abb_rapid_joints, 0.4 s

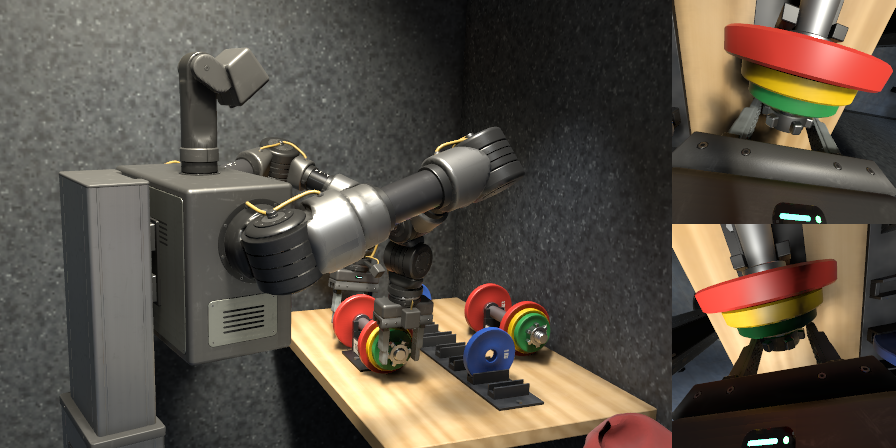R joints 110 8 -122 114 -51 5 116, 445 -60 912, 2 9 -100, 97 -22 0, 60. L joints 101 27 -115 96 -69 17 56, 508 214 899, -16 -5 -99, -96 22 15, 60. Torso joints 722. Base. Camera -422 -1141 1436, 54 82 -18, 84 -54 2
T_ROB_R: MoveAbsJ [109.6,8.0,-121.7,113.6,-51.3,5.0,115.7], vmax, fine, tool0;
T_ROB_R: g_MoveTo 59.9;
T_ROB_L: MoveAbsJ [100.8,26.7,-115.4,96.0,-69.4,17.4,55.8], vmax, fine, tool0;
T_ROB_L: g_MoveTo 60.4;
Set_torso [721.8];
Set_base [0.0,0.0,0.0];

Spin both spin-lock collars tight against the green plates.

T_ROB_R: MoveAbsJ [107.6,6.6,-122.3,115.7,-50.7,0.5,118.3], vmax, fine, tool0;
T_ROB_R: g_MoveTo 59.1;
T_ROB_L: MoveAbsJ [103.7,29.2,-114.4,101.3,-69.8,17.8,58.7], vmax, fine, tool0;
T_ROB_L: g_MoveTo 58.9;
Set_base [0.8,0.0,-0.1];
